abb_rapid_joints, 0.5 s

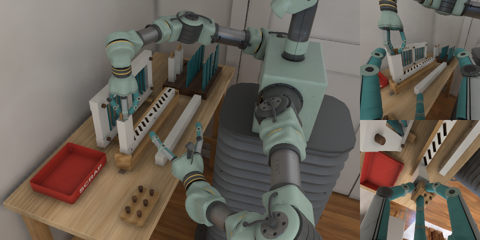R joints 106 -15 -97 52 -108 110 35, 521 152 200, 2 0 -100, -100 8 -2, 25, tips 0 -22 146, 17 11 146, -17 10 146. L joints 58 99 -101 138 -126 -41 -37, 321 236 197, 55 -83 6, -74 -46 50, 142, tips 0 82 147, 71 -41 147, -71 -41 147. Torso joints 342. Base. Camera 124 945 847, 20 -76 -61, -96 -27 2
T_ROB_R: MoveAbsJ [106.1,-14.9,-96.9,51.6,-107.6,110.1,35.0], vmax, fine, tool0;
T_ROB_R: g_MoveTo 25.0;
T_ROB_R: Set_thumb [0.0,-21.8,146.2];
T_ROB_R: Set_index [16.8,10.6,145.7];
T_ROB_R: Set_middle [-17.1,10.2,146.3];
T_ROB_L: MoveAbsJ [57.6,99.2,-100.8,138.4,-125.9,-41.0,-36.9], vmax, fine, tool0;
T_ROB_L: g_MoveTo 142.1;
T_ROB_L: Set_thumb [0.0,82.0,146.6];
T_ROB_L: Set_index [71.1,-41.0,146.5];
T_ROB_L: Set_middle [-71.1,-41.0,146.5];
Set_torso [342.2];
Set_base [0.0,0.0,0.0];

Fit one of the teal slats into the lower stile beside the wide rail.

T_ROB_R: MoveAbsJ [108.7,-14.3,-96.6,51.2,-106.4,112.2,33.1], vmax, fine, tool0;
T_ROB_R: g_MoveTo 27.0;
T_ROB_R: Set_thumb [0.0,-21.8,146.1];
T_ROB_R: Set_index [18.5,10.5,146.6];
T_ROB_R: Set_middle [-18.3,10.6,146.7];
Set_base [0.0,0.1,0.0];
